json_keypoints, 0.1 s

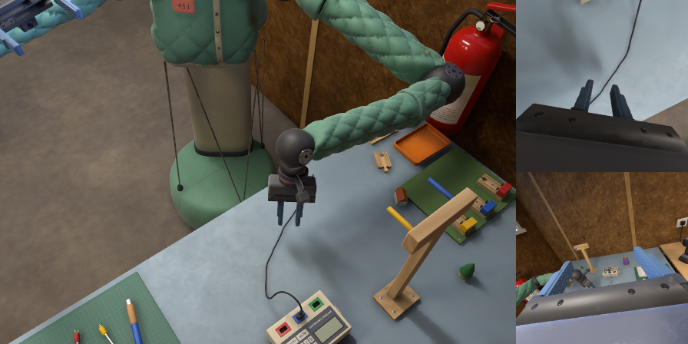R 635 -198 569, 66 75 -7, 74 -66 -7, 110. L 725 247 82, 33 -3 -94, -3 -100 2, 32. Camera 1290 170 1029, -60 0 -80, 0 100 0
{"right": {"points": [555.4, -287.7, 577.3, 586.3, -154.8, 573.6, 683.0, -241.2, 564.0]}, "left": {"points": [685.8, 250.3, 195.0, 724.4, 221.2, 82.1, 726.1, 273.1, 81.3]}}

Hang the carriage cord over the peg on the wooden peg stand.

{"right": {"points": [555.8, -287.7, 577.1, 586.9, -154.8, 573.4, 683.5, -241.3, 563.8]}, "left": {"points": [659.3, 250.4, 168.2, 700.4, 219.8, 56.6, 705.3, 271.5, 56.3]}}
